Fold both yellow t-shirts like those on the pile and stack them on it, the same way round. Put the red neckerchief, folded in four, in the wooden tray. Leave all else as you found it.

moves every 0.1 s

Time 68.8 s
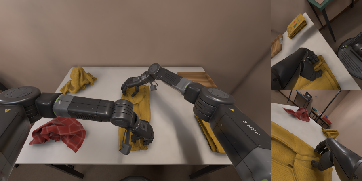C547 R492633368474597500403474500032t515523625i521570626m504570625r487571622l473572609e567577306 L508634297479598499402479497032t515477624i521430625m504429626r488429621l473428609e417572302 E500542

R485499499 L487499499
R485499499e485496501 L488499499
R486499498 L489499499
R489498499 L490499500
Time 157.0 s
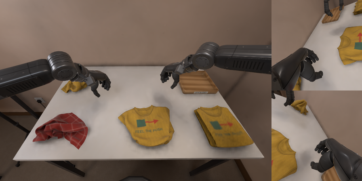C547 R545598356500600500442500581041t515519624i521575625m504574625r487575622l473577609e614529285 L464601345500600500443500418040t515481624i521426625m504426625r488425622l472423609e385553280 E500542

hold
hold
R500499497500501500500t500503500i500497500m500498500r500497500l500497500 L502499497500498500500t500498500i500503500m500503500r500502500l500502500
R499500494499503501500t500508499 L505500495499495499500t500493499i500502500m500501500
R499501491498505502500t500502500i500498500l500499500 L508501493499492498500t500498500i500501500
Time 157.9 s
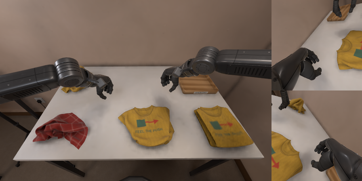C546 R544600352497600497450501587033t515524624i521571625m504572625r488572622l473574609e616530283 L469603341504600497458499409024t516469623i521432625m504429624r488427622l472425609e387555283 E500542

R498512488497509503500 L516514490497485496500i500496501
R498514489497509502500 L516514491497484496500
R499517490497509502500 L516516492497484496500
R499518491497509503500 L516517493497484497500
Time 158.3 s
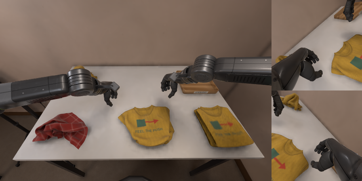C547 R543606346492599493463504593035t515522625i521571626m504572625r488572622l473574609e617532283 L476609337512599495482497402035t515478624i521428625m504428626r488427622l472425609e391559287 E500542

R499519492497509503500 L516519494497484497500
R500520494497509502500 L517520494497484496500
R500522496497509502500 L516521496498485496500e518514512
R499523497497509502500 L516521497498486497500e519514512
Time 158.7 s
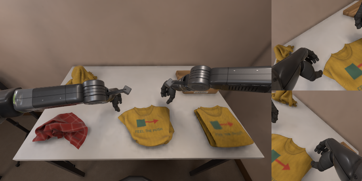C547 R542614344488599490474507596035t515522625i521571626m504572625r488572622l473574609e617537285 L482617335518598494501494400035t515478624i521428625m504428626r488427622l472425609e398565292 E500542

R499525498498507502500 L517522498498488497500e520515511
R500527499499504501500 L516523498499493498500
R500528499 L514522499
R500524499e497512505 L511519499500500500500
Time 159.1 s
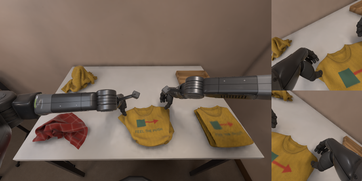C547 R542626344485598488482509598035t515522625i521571626m504572625r488572622l473574609e615543287 L490627335522598495515491401035t515478624i521428625m504428626r488427622l472425609e405571296 E500542

R499517499e497508504 L507514499
R500508499e497504503 L503506499
hold
R499499499
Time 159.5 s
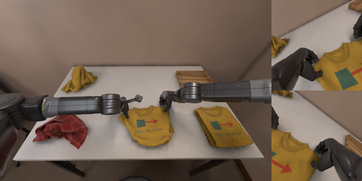C547 R542631344485598488482509598035t515522625i521571626m504572625r488572622l473574609e614545289 L492632335522597494515491401035t515478624i521428625m504428626r488427622l472425609e407574296 E500542

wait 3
R500499499
hold
L499499500
hold
hold
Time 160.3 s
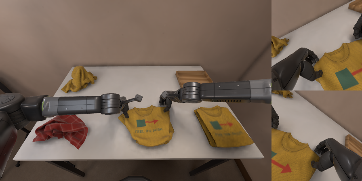C547 R542631344485598488481509598035t515522625i521571626m504572625r488572622l473574609e614545289 L492631335522597495515491401035t515478624i521428625m504428626r488427622l472425609e407573296 E500542

hold
R499502499 L499503500
R499506499 L499506500
R500508500 L498509501
R500508500 L499508501
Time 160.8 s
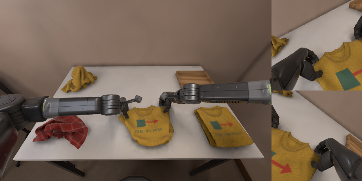C547 R542634344485598488481509598035t515522625i521571626m504572625r488572622l473574609e614547289 L491633335522597495515491401035t515478624i521428625m504428626r488427622l472425609e407575296 E500542

R500508500 L498508501
R499507499 L498507501
R500504499 L498504500
hold
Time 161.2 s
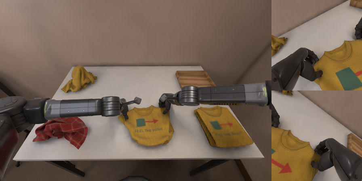C547 R542637344485598488481509598035t515522625i521571626m504572625r488572622l473574609e614549290 L491636336522597495515491401035t515478624i521428625m504429625r488427622l472425609e407576295 E500542

L500500499
hold
Lm500499500
Rt500506500i500494500m500495500r500494500l500496500 Lt500494500i500505500m500505500r500505500l500505500
hold
Rt500506500i500493500m500495500r500494500l500496500 Li500506500r500505500l500505500
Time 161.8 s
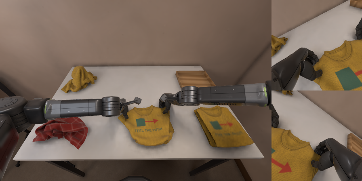C547 R542637344485598488481509598030t515524625i521569626m504569625r488569622l473572609e614549290 L491637336522598495515491401031t516476624i521430626m504431625r488430622l472427609e407576296 E500542

Rt500506500i500493500m500495500r500494500l500495500 Lt499496500i500506500m500505500r500505500l501505500
Rt500505500i500493500m500495500r500494500l500495500 Lt499496500i500506500m500505500r500505500l501505500
Rt500505500i500493500m500495500r500494500l500495500 Lt500496500i500506500m500505500r500505500l500505500
Rt500506500i500493500m500495500r500494500l500494500 Lt500495500i500506500m500505500r500505500l500505500
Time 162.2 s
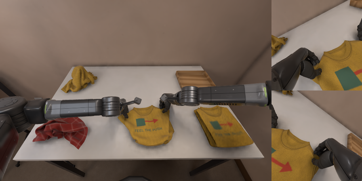C547 R542637344485598488481509598015t515531625i521559626m504562625r488561622l473566609e614549289 L491637336522597495515491401017t515470625i521438626m504438625r488437622l473434609e407576296 E500542

Rt500506500i500493500m500495500r500494500l500495500 Lt500495500i500506500m500505500r500505500l500505500
Rt500506499i500493499m500495500r500494500l500494500 Lt500495500i500506500m500505500r500505500l500505500
Rt500506500i500492499m500495500r500494499l500494500 Lt500494500i500507500m500505500r500505500l500505500
Rt500506500i500493499m500495500r500494499l500494500 Lt500494500i500507500m500505500r500505500l500505500
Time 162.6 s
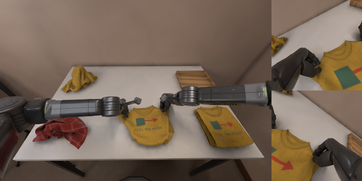C547 R542637344485598488481509598003t515537625i521552626m504557626r487554622l472559610e614549290 L491637336522597495515491401007t515466625i521444626m504443626r488443622l472441609e407576296 E500542

Rt500506500m500495500r500494500l500494500 Lt500493500i500508499m500505500r500505500l500505500
Rt500508499m500494499r500495500l500494500 Lt500492499i500508498m500506500r500505500l500505500
Rt500505498i500497499m500493499l500494500 Lm500506499r500505500l500505500
Rm500493499 Lt500495498i500504499m500507499r500506500l500506500
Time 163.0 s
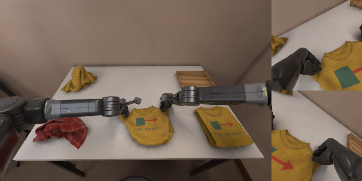C546 R542637344485598489481509598000t515537626i522551626m504552626r487547622l472551610e614549290 L491637336522597495515491401001t516464626i521449626m504448627r488449622l472447609e407576296 E500542

Rt500514496i499493498m500497498 Lt501478493i499511496m500506497
Rt502531488i498486494m500494496 Lt503463483i498519491m501509494
Rt505544477i497478489m501491493 Lt505453474i496525487m501511492
Rt506546473i496475487m501488493
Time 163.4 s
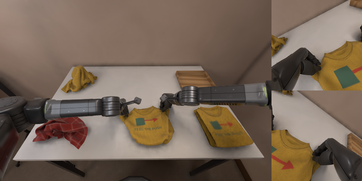C546 R542637344485598488481509598000t516538626i523551626m504551626r487547621l472549610e614549290 L491637336522597495515491401000t516462626i521448626m504450625r488453622l472451609e407576296 E500542

Rt506546474
Ri496474487
hold
hold
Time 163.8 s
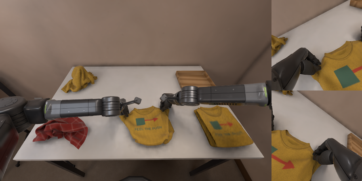C546 R542636344485598488481509598000t515541625i522553626m502550625r487547621l472549610e614549290 L491637336522597495515491401000t516462625i522448626m504450625r488453622l472451609e407576296 E500542

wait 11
R499495499501501500500 L499495499501500500500
R499490498502501501500 L498490498502500501500
R498483496503501501500 L498483498503501501500
R498478495504501501500t506543475 L497478498504502501500e496487501
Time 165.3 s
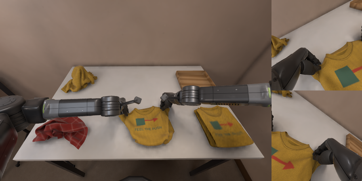C547 R542633343484598491482506598000t515542625i522553626m502550625r487547621l472549610e615548288 L490633336521598497514494401000t516461625i522448626m504451625r488453622l472451609e407575295 E500542

R498473493505502500500 L496473498505502501500e495484501
R498470493506503501500 L495470497505502502500
R498469493506503501500e507489491 L496469497505502502500
R498469493505502501500 L496469497506503502500
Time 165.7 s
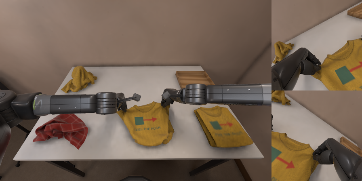C546 R541622341482598499486499599000t515542625i522553626m502550625r487547621l472549610e619545284 L489622335519598503511501401000t516461625i522448626m504451625r488453622l472451609e404569296 E500542

R498471493505502500500 L496471498506503502500
R498475494505502501500 L496475498505502502500
R498481495 L497481498503501501500
R499487497502501500500 L498487498502501501500
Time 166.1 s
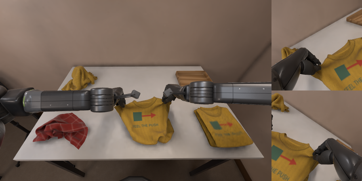C546 R541613340481598506488492599000t515542625i522553626m502550625r487547621l472549610e621542281 L487613335517598509508508401000t516461625i522447626m504451625r488453622l472451609e403565296 E500542

R499493498
R499497499 L499497499
hold
hold
hold
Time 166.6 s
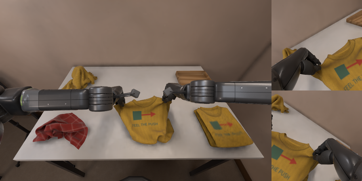C546 R541611339482598506489491599000t515542625i522553626m502550625r487547621l472549610e621541281 L487611335516598510508509401000t516461625i522447626m504451625r488453622l472451609e402564296 E500542

R500493499501500500500 L500493500501500500500
R500485500502501500500 L499485501502500500500e499490501
R500476501503501500500 L499476503503501500500e498485501
R499470502504502500500 L499470505504502500500e497484500
